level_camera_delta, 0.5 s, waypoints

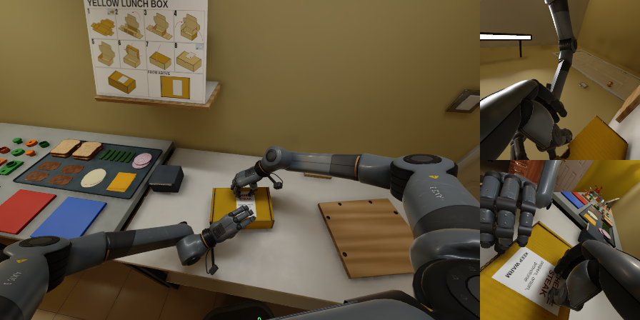R 19 616 400, -2 100 -1, -100 -2 -1, 28, tips 18 25 124, 26 70 124, 6 70 125, -15 70 121. L 33 600 284, 73 37 58, -44 90 -3, 21, tips 17 -24 124, 25 -62 125, 6 -62 125, -14 -62 121. Base. Camera 1508, 0 72 69, 100 0 0

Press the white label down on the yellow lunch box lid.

R503507500500500500509t498491501i500501500m500500500r500500500 L480481454500493500494t500493500i500500500m500500500r500500500
